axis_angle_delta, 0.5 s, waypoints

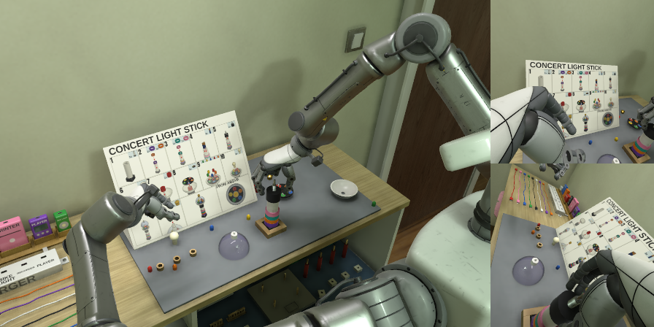R 606 0 158, 0 0 -100, 68 73 0, 50, tips 13 16 134, 26 82 135, 7 83 136, -11 43 69. L 609 322 246, -11 -69 -71, -99 16 0, 13, tips 15 -30 134, 16 -71 135, 7 -47 80, -11 -43 71. Base. Camera -137 686 986, 64 -50 -59, -60 -80 3

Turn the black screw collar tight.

right position: -0.1 0.1 0.0; rotation: -0.09 0.14 0.99 0.9; gripper: 4.9; thumb: 0.0 0.2 0.0; index: 0.0 0.0 0.0; middle: 0.0 0.0 0.0; ring: 0.0 0.0 0.1
left position: -0.1 0.1 0.0; rotation: -0.83 0.44 -0.34 0.1; gripper: 1.3; thumb: 0.0 0.0 0.0; index: 0.0 0.1 0.0; middle: 0.0 0.0 0.0; ring: 0.0 0.0 0.0
base: 0.0 0.0 0.0
